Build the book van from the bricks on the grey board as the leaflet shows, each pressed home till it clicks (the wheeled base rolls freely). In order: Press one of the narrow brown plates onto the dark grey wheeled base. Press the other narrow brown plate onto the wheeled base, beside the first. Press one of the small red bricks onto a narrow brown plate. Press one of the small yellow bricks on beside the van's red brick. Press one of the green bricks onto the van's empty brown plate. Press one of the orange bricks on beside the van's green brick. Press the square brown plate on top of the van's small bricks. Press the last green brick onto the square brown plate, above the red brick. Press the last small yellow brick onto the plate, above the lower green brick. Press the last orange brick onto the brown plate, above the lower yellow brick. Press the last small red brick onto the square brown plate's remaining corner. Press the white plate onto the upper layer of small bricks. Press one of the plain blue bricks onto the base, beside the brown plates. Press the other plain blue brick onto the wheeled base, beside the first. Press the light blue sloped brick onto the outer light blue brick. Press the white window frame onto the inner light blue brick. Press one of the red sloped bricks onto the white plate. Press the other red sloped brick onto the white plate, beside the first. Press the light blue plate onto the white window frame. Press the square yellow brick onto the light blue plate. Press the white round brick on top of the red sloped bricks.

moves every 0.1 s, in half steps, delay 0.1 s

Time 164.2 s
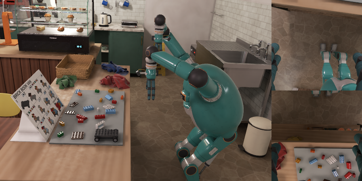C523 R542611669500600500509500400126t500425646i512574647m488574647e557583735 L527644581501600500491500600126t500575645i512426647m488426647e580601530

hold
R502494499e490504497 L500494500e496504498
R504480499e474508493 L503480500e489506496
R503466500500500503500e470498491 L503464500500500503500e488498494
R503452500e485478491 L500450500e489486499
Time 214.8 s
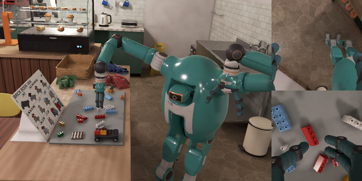C523 R453673601501600498489498401027t500477646i512522647m488521646e477590669 L601617489500600501428500569126t500575645i512426647m488426647e671583486

R475506621501508502500
R475508621501506502500
R475508621503506500500
R475508621503508500500e556510558
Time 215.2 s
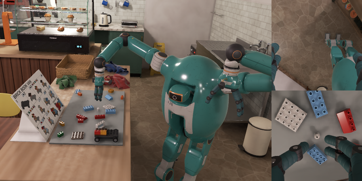C523 R448674629500600498483498401027t500477646i512522647m488521646e490591686 L601617489500600501428500569126t500575645i512426647m488426647e671583486

R475510621502508499500e552514550
R474510619500506500500
R474510622503506500500
R474510622503506500500
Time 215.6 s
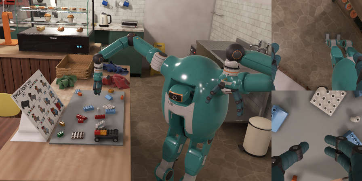C523 R443676656501600499478499402027t500477646i512522647m488521646e501593696 L601617489500600501428500569126t500575645i512426647m488426647e671583486

R475510621501506502500
R475510621501506502500e522508516
R474510619503504500500e512510509
R477510607503502500500e502508503
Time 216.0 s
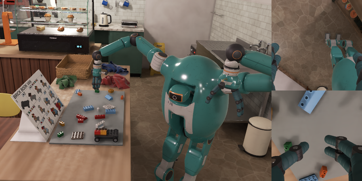C523 R437678683501600499474499403027t500477646i512522647m488521646e505594699 L601617489500600501428500569126t500575645i512426647m488426647e671584486

R482508590503502500500
R487506564501502502500
R491504540
R495502519
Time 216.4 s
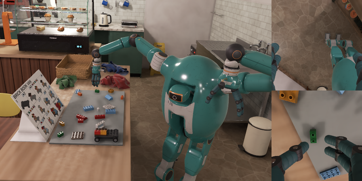C523 R435680697500600499473499404027t500477646i512522647m488521646e505595699 L601617489500600501428500569126t500575645i512426647m488426647e671583486

hold
hold
hold
R503526498
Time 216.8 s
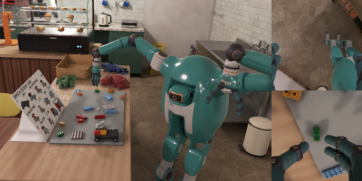C523 R434680699500600500473500404027t500477646i512522647m488521646e504595699 L601617489500600501428500569126t500575645i512426647m488426647e671583486

R505550496500502500500
R503550498
R500540500
R501528502
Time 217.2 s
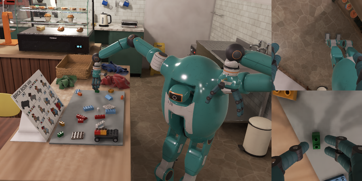C523 R435690698500600500472500404027t500477646i512522647m488521646e500596697 L601617489500600501428500569126t500575645i512426647m488426647e671583486

R501518502e487494490
hold
R500502500
hold
